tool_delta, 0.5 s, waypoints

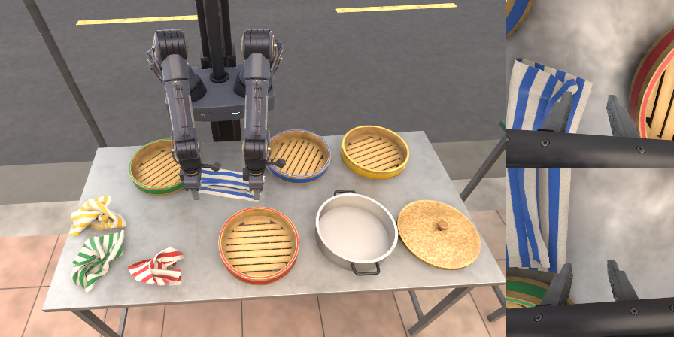R -228 990 748, 0 100 0, 0 0 -100, 44. L -10 991 745, 0 100 0, 0 0 -100, 44. Base. Camera 1796, -2 76 65, 100 2 0

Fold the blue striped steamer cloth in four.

R518486501500500502490 L511495496500500514500 B500500500
